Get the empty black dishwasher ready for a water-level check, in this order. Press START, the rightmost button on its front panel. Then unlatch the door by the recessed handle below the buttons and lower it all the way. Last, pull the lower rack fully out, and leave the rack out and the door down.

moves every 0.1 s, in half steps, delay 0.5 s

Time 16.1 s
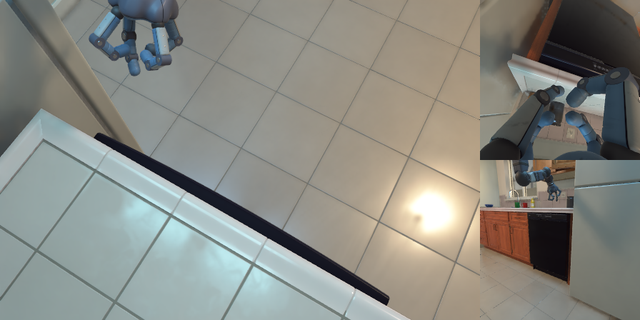C570 R457642341471577443562470428007t500500647i523500608m500523608r477500608e503619432

R511486501465510489500
R511488501466508488500
R510486498464508487500
R510486498465506485500
R510488498466504483500
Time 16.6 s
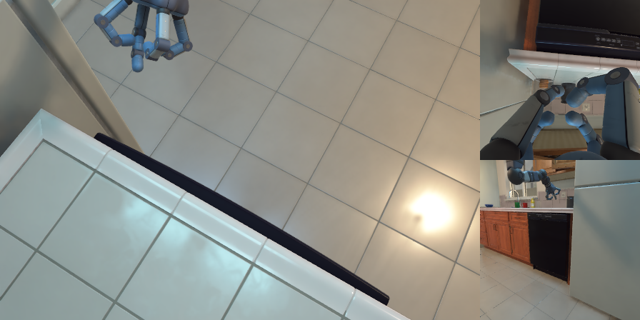C570 R459638340466559427548445432007t500500647i523500608m500523608r477500608e509619444

R509488500467504481500
R509488500467502481500
R507488499468500480500
R507488499468500480500
R509488500469498478500
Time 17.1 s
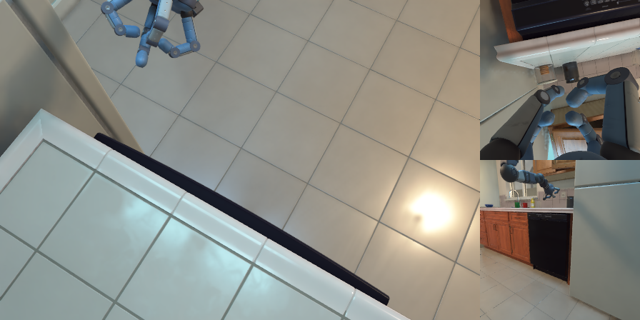C570 R462633340465536413533418453007t500500647i523500608m500523608r477500608e515617453

R509490500469496478500
R506490496472496479500
R505492498478496482500
R503494499484496488500
hold
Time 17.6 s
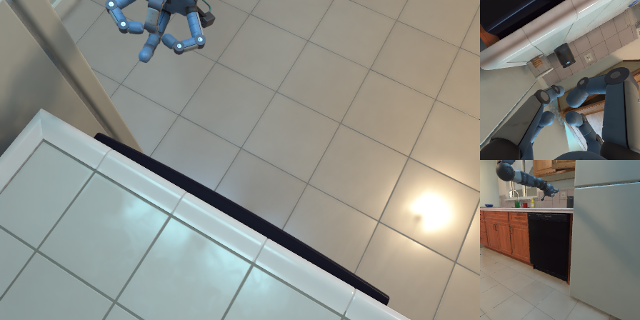C570 R464630339468517407518404477007t500500647i523500608m500523608r477500608e518617455

hold
hold
B500501499
B500507494
B501518485
